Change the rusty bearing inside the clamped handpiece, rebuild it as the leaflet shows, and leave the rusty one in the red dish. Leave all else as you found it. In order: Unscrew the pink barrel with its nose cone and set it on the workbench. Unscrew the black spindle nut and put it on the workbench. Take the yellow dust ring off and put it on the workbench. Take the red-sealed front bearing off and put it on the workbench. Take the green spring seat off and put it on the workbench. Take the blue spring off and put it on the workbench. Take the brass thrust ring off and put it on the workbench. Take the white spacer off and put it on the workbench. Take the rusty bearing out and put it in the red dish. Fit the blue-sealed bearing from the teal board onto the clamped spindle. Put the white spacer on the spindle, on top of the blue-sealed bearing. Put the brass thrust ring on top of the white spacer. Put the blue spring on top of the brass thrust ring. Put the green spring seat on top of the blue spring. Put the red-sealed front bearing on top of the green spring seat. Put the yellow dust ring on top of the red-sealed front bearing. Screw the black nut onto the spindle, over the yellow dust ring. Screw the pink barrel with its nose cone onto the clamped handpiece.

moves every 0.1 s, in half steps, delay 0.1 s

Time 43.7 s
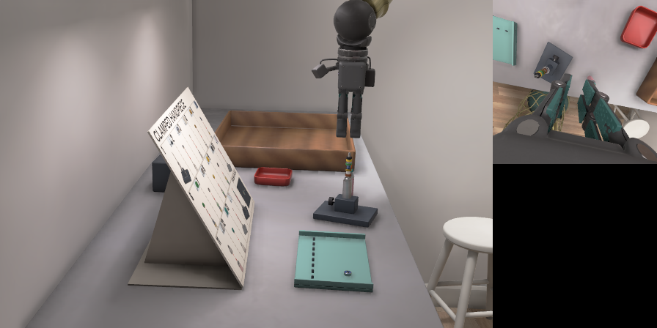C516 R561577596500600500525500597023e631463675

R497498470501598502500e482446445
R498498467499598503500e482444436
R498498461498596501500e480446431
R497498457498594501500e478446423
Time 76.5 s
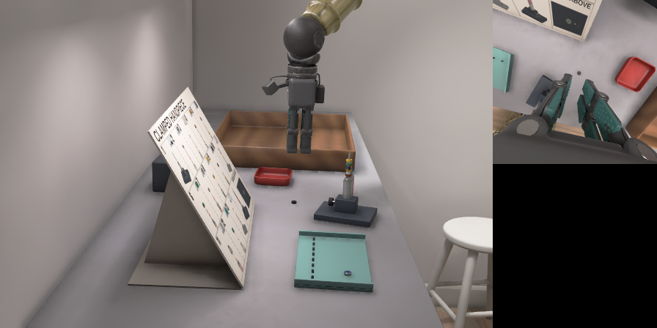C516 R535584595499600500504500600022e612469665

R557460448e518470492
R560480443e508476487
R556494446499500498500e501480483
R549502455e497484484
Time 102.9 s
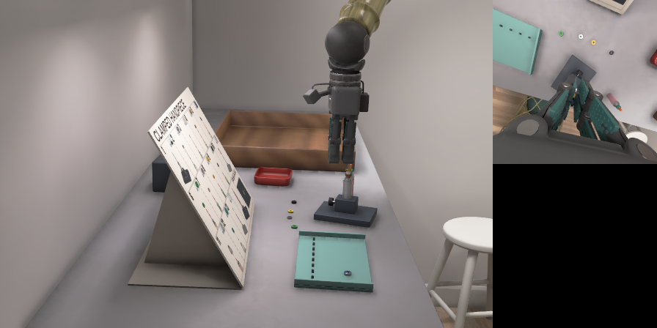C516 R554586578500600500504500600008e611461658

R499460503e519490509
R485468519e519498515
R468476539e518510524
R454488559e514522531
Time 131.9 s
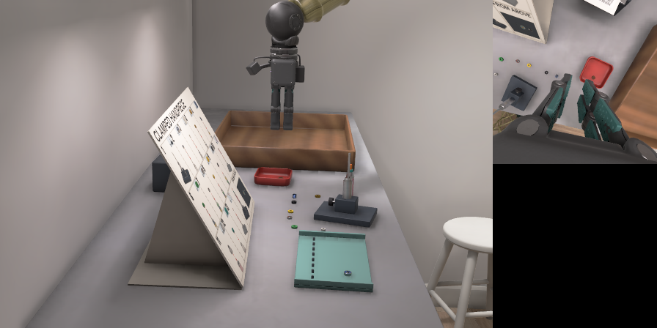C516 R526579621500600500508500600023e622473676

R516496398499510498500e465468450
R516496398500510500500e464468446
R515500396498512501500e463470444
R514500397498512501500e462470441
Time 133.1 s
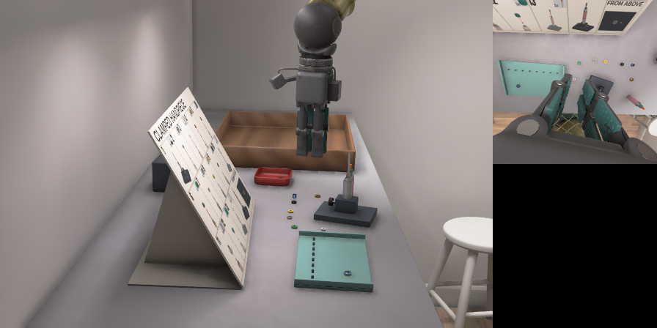C516 R537578555500600501535499594023e599453633

R514500399498512501500e475488422
R517502400500512500500e476490417
R517510400500512500500e475494416
R515522403498510501500e473502414
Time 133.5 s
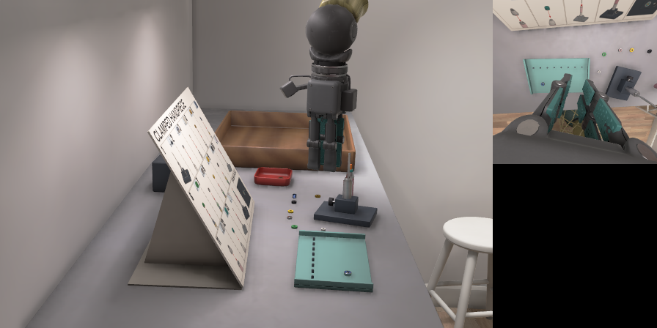C516 R540578533500600501543499590023e593449614

R513542410498508501500e469512415
R511560423498506501500e467522416
R510576438498504501500e466532425
R507586456e465542436
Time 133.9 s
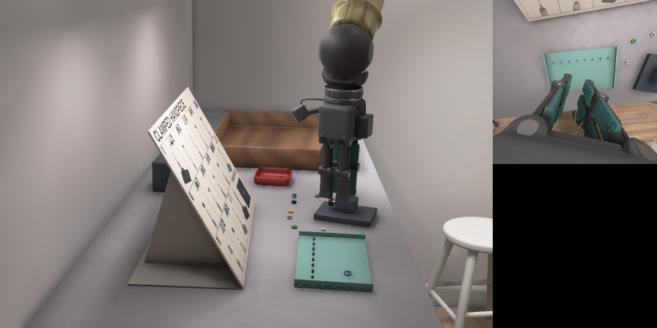C516 R543585515500600501549499587023e586452594

R502584474e468542451
R501574489e474538464
R499558498e480530477
R502540499e487522485
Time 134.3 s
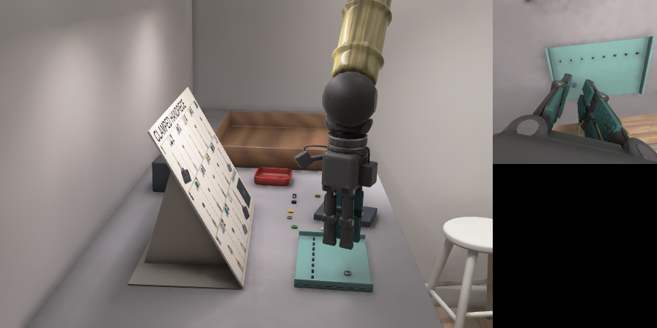C516 R544604506500600500550500587023e579460582

R500524500
R501512502
R501504502
hold
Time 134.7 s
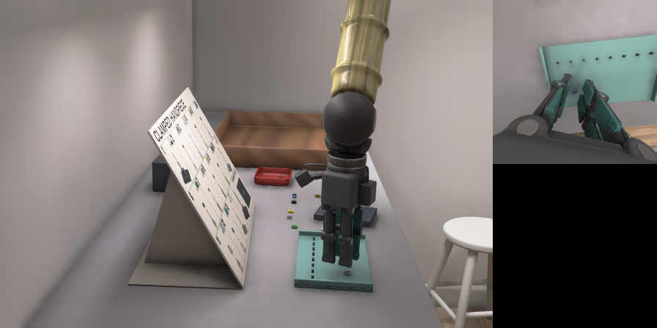C516 R544611506500600500550500587023e577464580

R500500500
hold
hold
R497514503
R495528506
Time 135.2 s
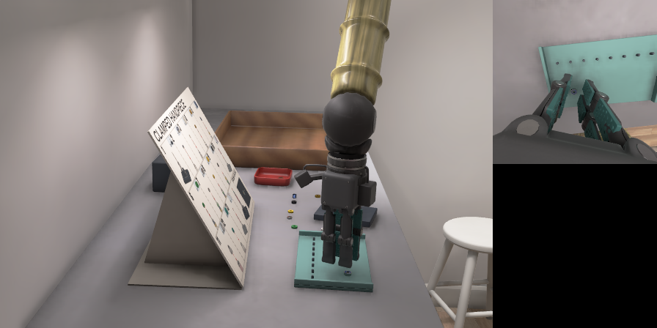C516 R544611507500600500550500587023e577464580

R497528505
R499518503
R500512500
R502508499
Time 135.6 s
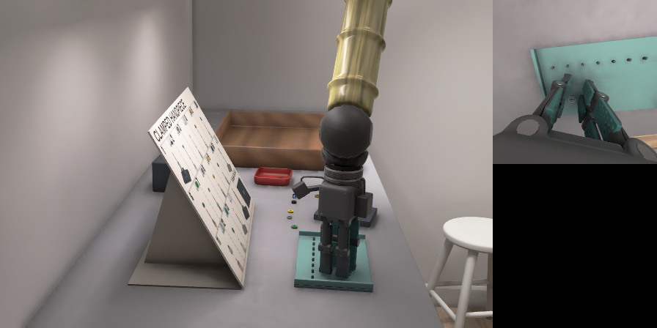C516 R543616508500600500550500587023e575467578

hold
hold
R500504500502500499490
hold
hold
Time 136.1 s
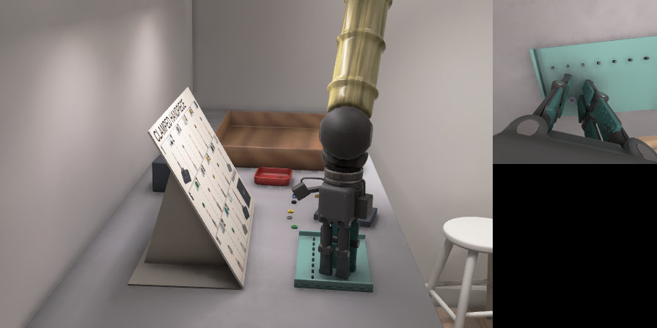C516 R543617507500600500550500587019e575467578

hold
R503502501500500500496
hold
hold
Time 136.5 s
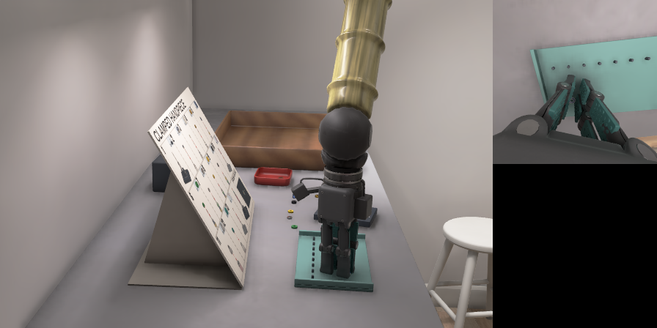C516 R543617507500600500550500587011e575467578

hold
R502502499502500499497
Re498504501
hold
R502502499500500500497
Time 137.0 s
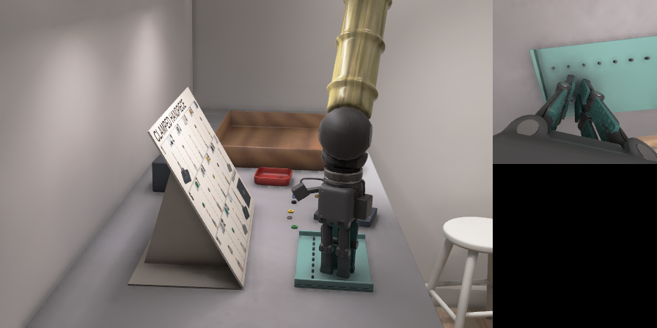C516 R543617507500600500550500586011e575468578

hold
R502494499500500500497
R503476501500500500497
R501448502e515472520
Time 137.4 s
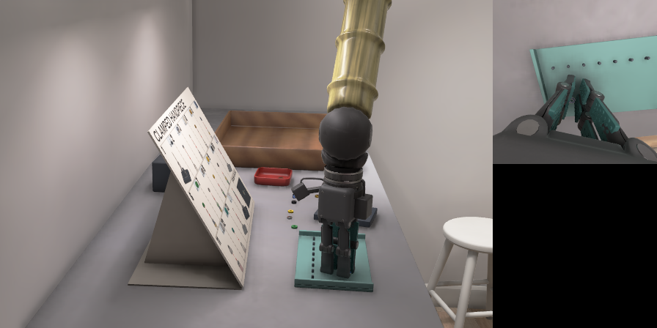C516 R543617507500600500550500586011e575467579

R501424504500500500497e524460534
R502410512500500500497e530452543
R505406522e535450552
R505408534e538454561
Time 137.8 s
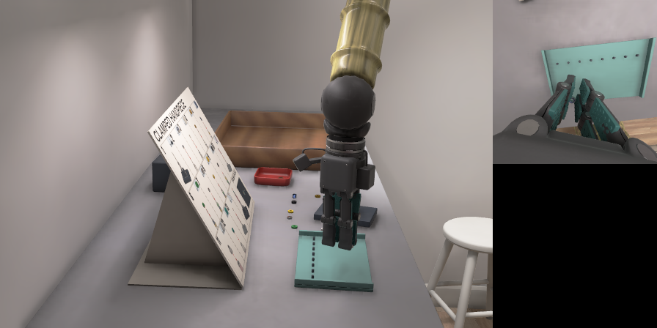C516 R544602509500600500550500587011e580459585

R507416548502498499500e539458570
R509428562501492497500
R508444577499486498500
R509464587500482500500e536488594
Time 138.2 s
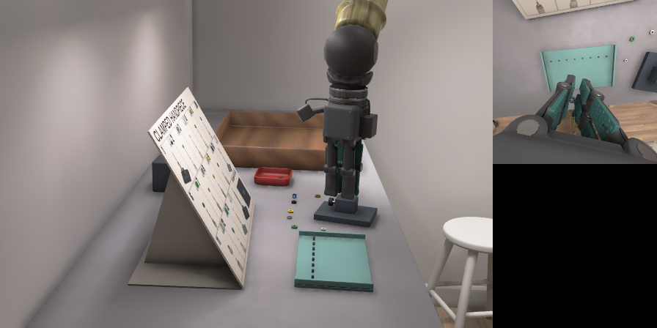C516 R545583519500600500548500588011e589449601

R510478591502480499500e532500593
R511490593502478499500e531508591
R511498595502476499500e531512591
R513500594502474499500e535516590
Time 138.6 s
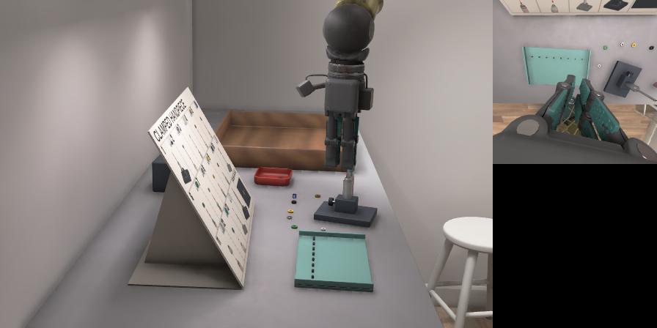C516 R547577536500600499536501593011e597448622

R513500594502476499500e536518587
R513500593502478499500e540520586
R513500593502478499500e543522583
R512502584502482499500e543522575
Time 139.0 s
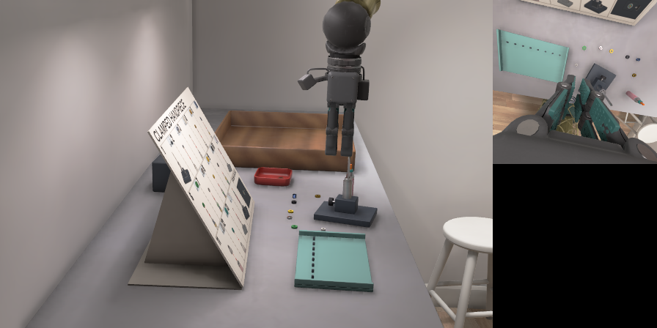C516 R549577557500600499518501598011e605452642

R509504575502486499500e536520562
R507508556502492499500e527516544
R505514534502496499500
R504512518
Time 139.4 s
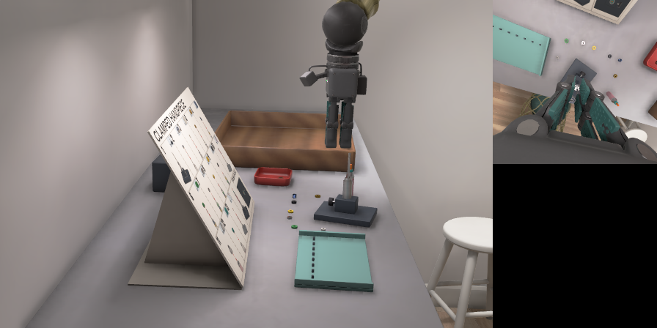C516 R552578575500600499505501600011e614457657

R502506506
hold
hold
hold
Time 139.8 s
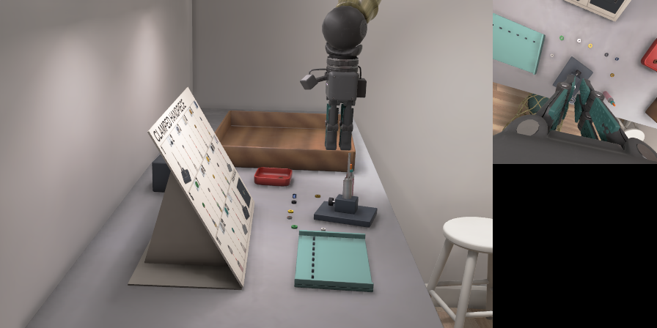C516 R552580578500600500505500600011e614458658

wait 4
R506502498
R510504499
R510506499
R506506498
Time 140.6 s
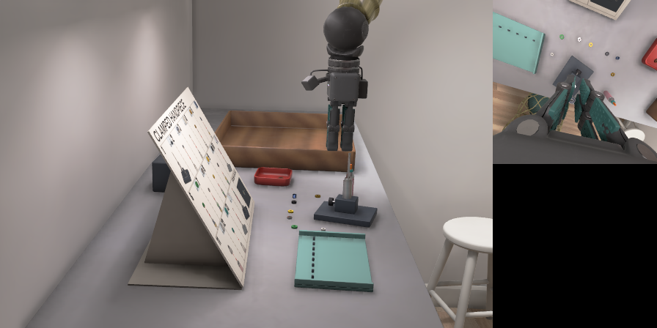C516 R553581578500600500505500600011e614458658

R504506499
R502506499
hold
R499502498
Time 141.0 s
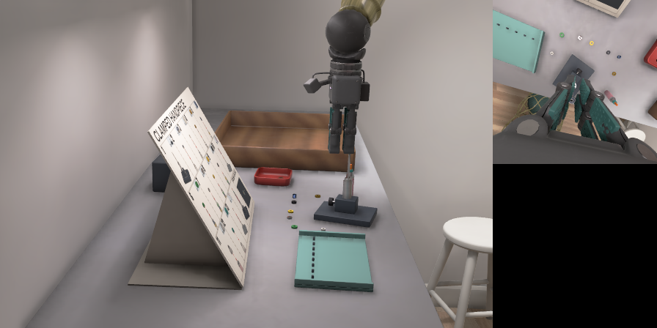C516 R554582578500600500505500600011e614458658

hold
R500502500
hold
hold
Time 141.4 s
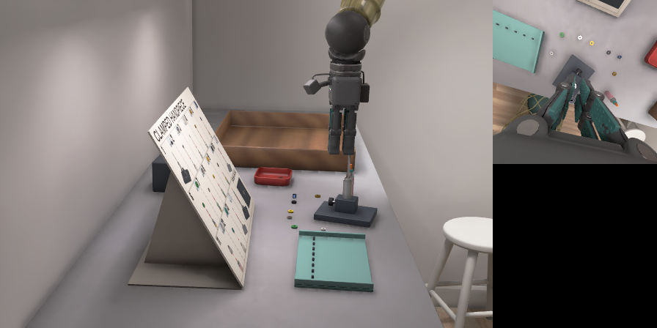C516 R554582578500600500505500600011e614458658

hold
R502516499
R502534499e482516497
R499544498
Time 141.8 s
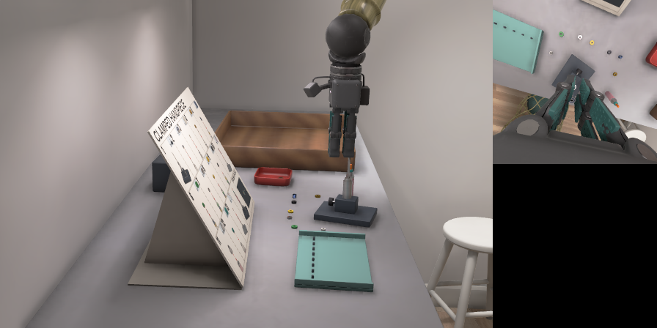C516 R554585578500600500505500600011e613458657

R499546498
R500536500
R500526500
R502512499
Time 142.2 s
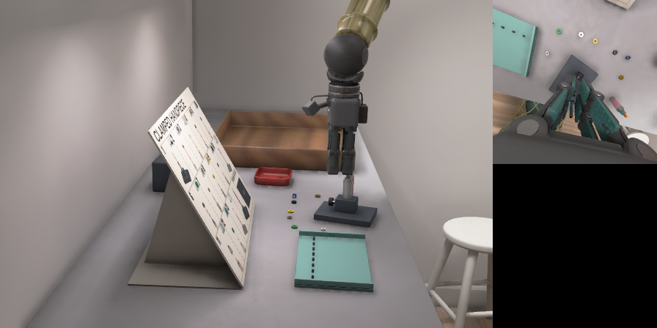C516 R554594578500600500505500600011e608462655

hold
hold
hold
R499500498500500500511
hold
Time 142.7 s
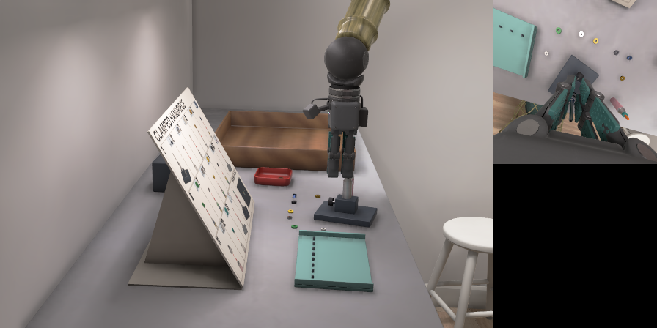C516 R554595578500600500505500600011e607462655

hold
hold
R502492499
R502482499e509500510
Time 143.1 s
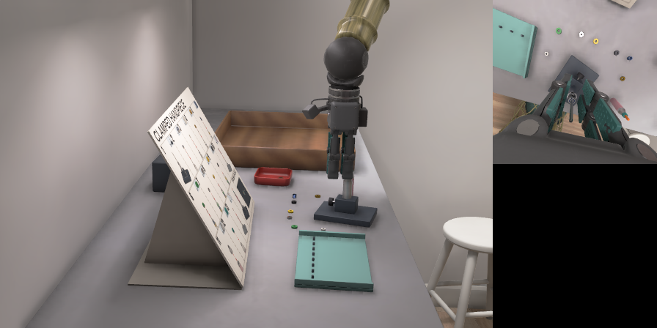C516 R554595578500600500505500600023e607462655

R502468499e517496514
R500454500e523488512
R499446498e526482511
R501446497e526484509
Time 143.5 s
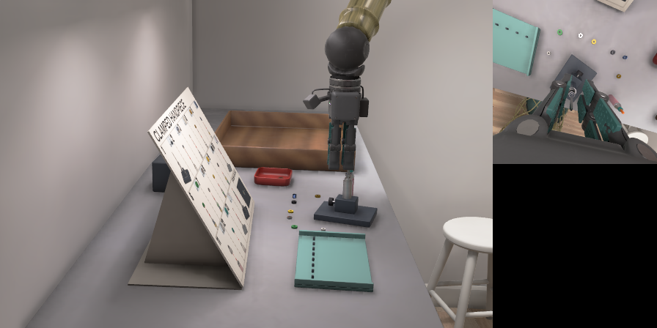C516 R554588578500600500505500600023e611460657

R492454488e511484496
R477466467e488486475
R462482447
R451496432
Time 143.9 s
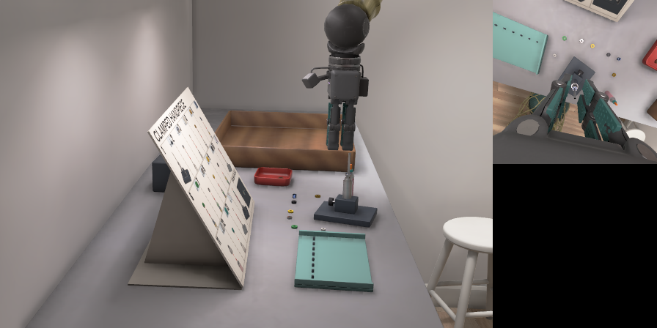C516 R552578575500600500505500600023e613457656

R454520433
R462550445e438520442
R471574463e439534454
R483586478e448538462
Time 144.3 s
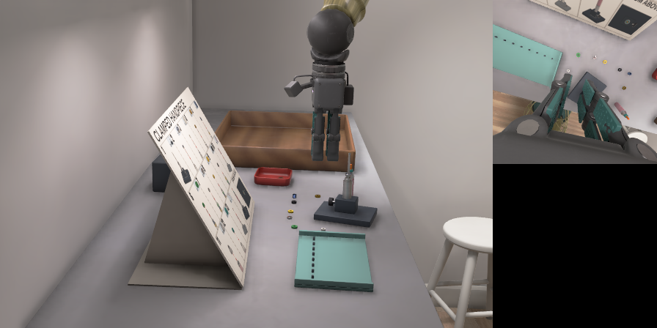C516 R543581562500600501505499600023e600457641

R491588486e454538468
R498584492e460538473
R497576497e466534477
R497564499e473530481
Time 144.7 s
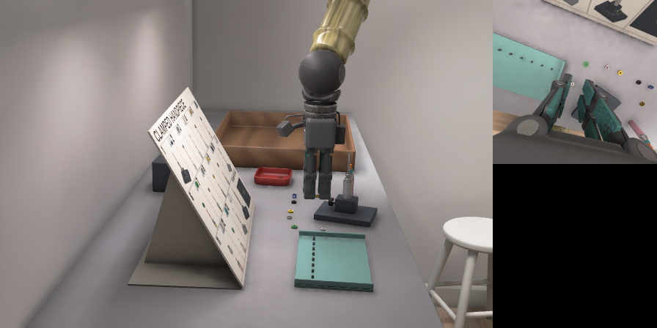C516 R540601557501600501505499600023e590465633

R500548500e481522487
R503534501
R502518499
R502510499
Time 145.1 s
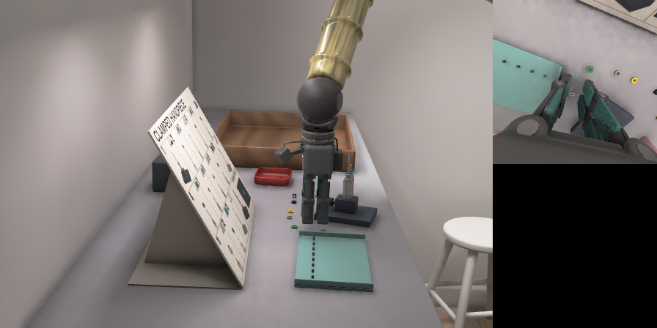C516 R539613557500600500505500600023e585471630

hold
hold
hold
R502508499
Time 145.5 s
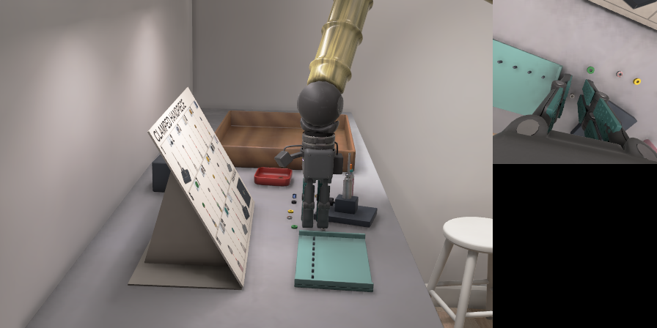C516 R539614557500600500505500600023e584471629

R502518499
R502518499
R500512500
R500506500
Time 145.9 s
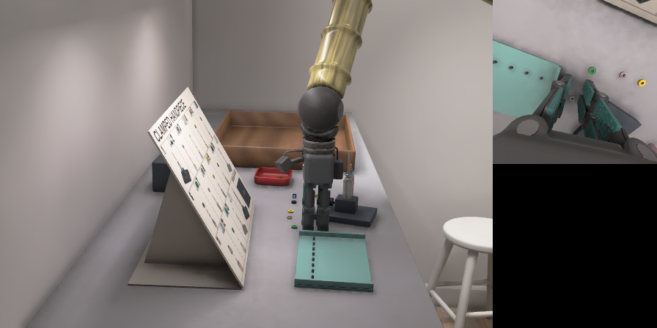C516 R540617557500600500505500600023e583472628

R502504499
hold
hold
R500500500500500500487
hold
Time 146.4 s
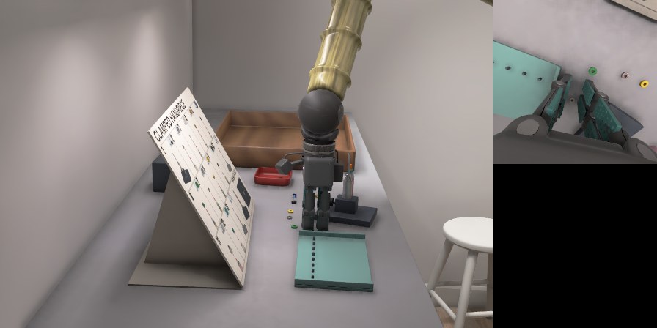C516 R540618557500600500505500600023e583473628

hold
hold
hold
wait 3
R500500500500500500503
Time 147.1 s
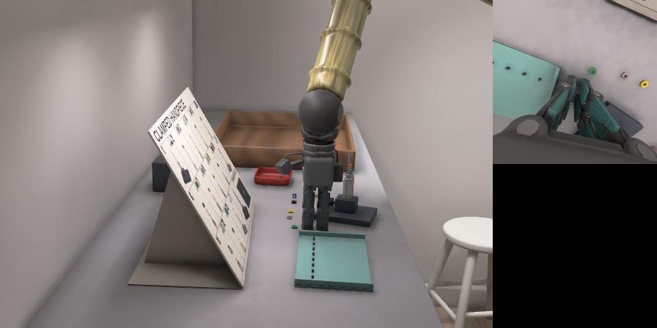C516 R540618557500600500505500600009e583473628

R500500500500500500503
R502500499500500500497
hold
hold
hold
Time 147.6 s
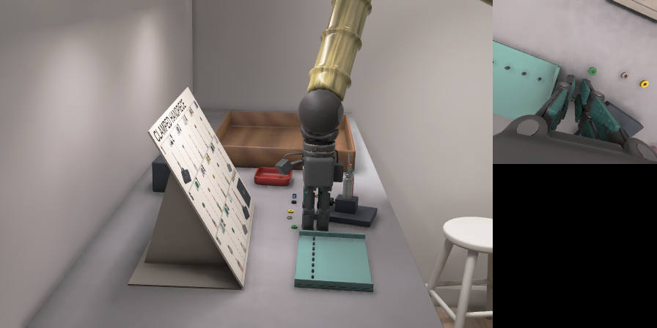C516 R540618557500600500505500600012e583473628

hold
hold
hold
hold
R500480500500500500497e507494510
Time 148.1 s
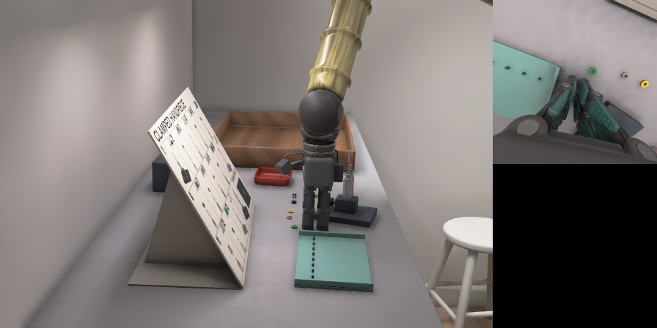C516 R540618557500600500505500600008e583473628

R500458500e518480517
R502432499e528470523
R502414499e536462528
R503404503e543456530
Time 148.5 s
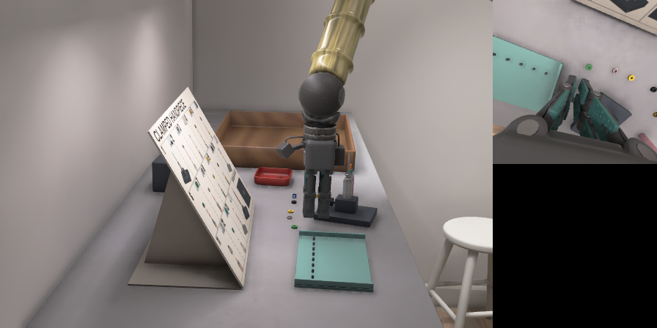C516 R540610558500600500505500600007e586469631

R507400508e548458533
R511400515e553460540
R516406524e556464545
R527428544e560476557
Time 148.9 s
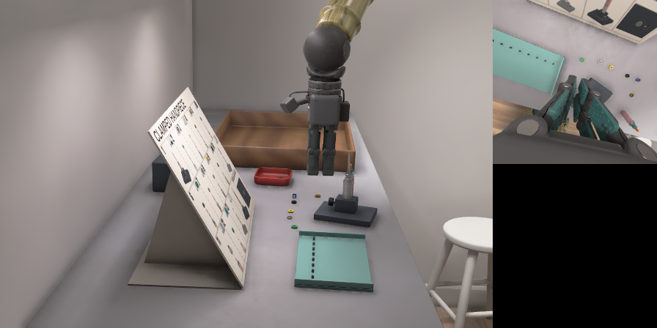C516 R542586560499600500505500600007e597460639

R539456563e561490567
R540482567e554500565
R535500558e542506554
R525512540
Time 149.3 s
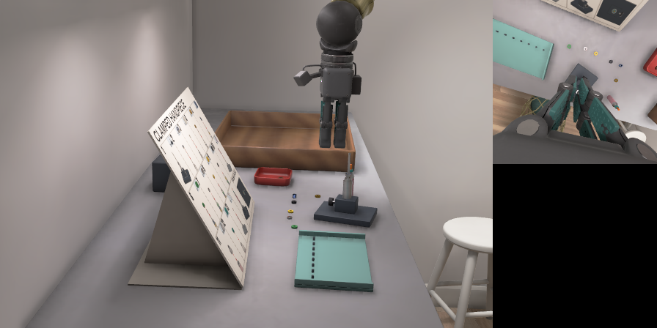C516 R549578573499600499505501600007e610456653

R516516524
R507510510
hold
hold
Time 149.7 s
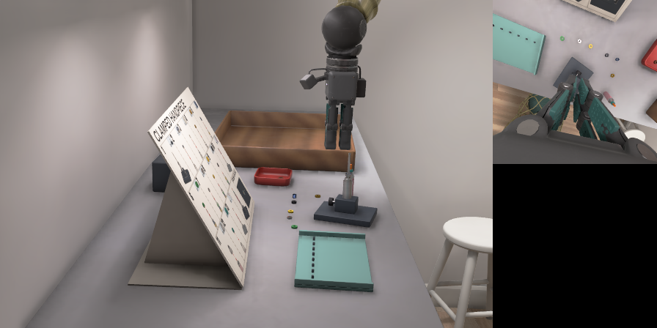C516 R552580578500600500505500600007e614458658

hold
hold
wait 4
R508504499
R515506500
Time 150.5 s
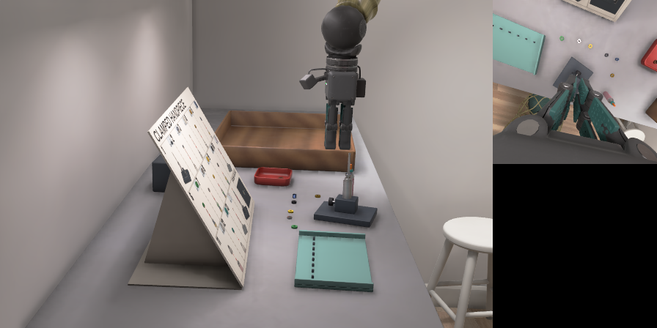C516 R552580578500600500505500600007e614458658

R512506498
R508506499
R504508499
R502506499
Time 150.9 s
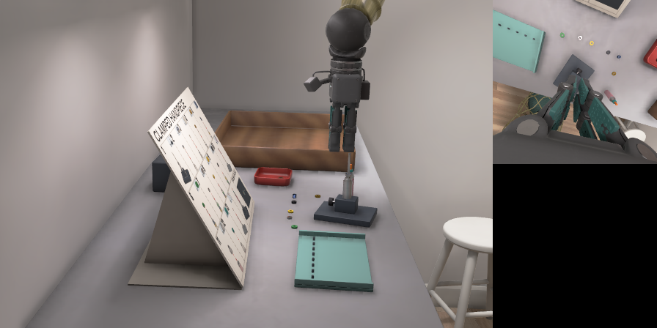C516 R554581578500600500505500600007e614458658

hold
R502502499
hold
hold
